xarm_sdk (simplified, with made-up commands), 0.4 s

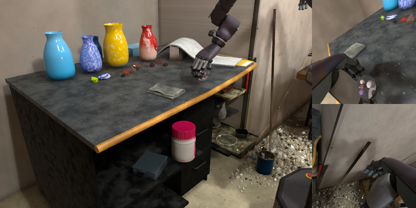R 560 74 1078, 0 0 -100, 100 0 0, 114, tips 15 -24 137, 21 109 141, 4 109 141, -13 110 136, -28 111 118. L 290 653 816, 14 9 -99, 55 -84 0, 51, tips 16 -8 140, 21 -74 140, 3 -74 141, -13 -67 136, -27 -69 121. Camera -882 823 1182, 91 4 -41, 3 -100 -3
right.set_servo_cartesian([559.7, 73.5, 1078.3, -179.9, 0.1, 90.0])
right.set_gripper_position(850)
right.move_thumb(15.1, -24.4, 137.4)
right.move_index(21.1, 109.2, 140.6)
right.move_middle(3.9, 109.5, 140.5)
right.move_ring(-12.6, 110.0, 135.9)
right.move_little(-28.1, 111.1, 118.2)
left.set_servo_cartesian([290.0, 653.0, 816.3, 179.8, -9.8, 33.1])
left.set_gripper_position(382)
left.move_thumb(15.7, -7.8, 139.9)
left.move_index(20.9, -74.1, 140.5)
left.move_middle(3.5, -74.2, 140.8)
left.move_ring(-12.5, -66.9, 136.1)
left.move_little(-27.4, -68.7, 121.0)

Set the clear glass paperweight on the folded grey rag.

right.set_servo_cartesian([559.6, 73.3, 1078.2, -180.0, 0.0, 90.0])
left.set_servo_cartesian([256.6, 692.6, 851.0, 179.8, -9.8, 33.1])
left.set_gripper_position(271)
left.move_thumb(16.1, -26.5, 137.1)
left.move_index(20.2, -60.4, 137.5)
left.move_middle(4.0, -65.7, 138.6)
left.move_ring(-12.5, -63.9, 135.1)
left.move_little(-27.5, -69.2, 120.9)
